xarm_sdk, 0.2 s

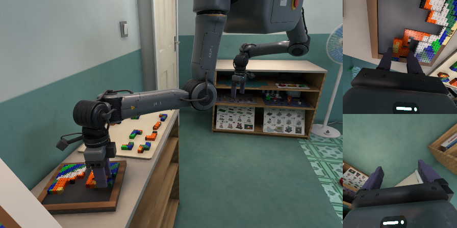R 267 -379 29, 0 0 -100, 0 100 0, 94. L 112 641 52, 0 0 -100, 76 -66 0, 40. Base. Camera -403 839 481, 67 -62 -40, -69 -72 -2
right.set_servo_cartesian([266.8, -379.3, 29.3, -180.0, 0.0, 180.0])
right.set_gripper_position(850)
left.set_servo_cartesian([111.9, 641.1, 51.9, 179.8, 0.1, 49.0])
left.set_gripper_position(366)
base.move(0.0, 0.0, 0.0)

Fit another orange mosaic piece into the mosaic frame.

right.set_servo_cartesian([266.3, -379.0, 29.2, -180.0, 0.0, 180.0])
left.set_servo_cartesian([112.0, 641.3, 45.1, 179.9, 0.0, 49.0])
left.set_gripper_position(267)
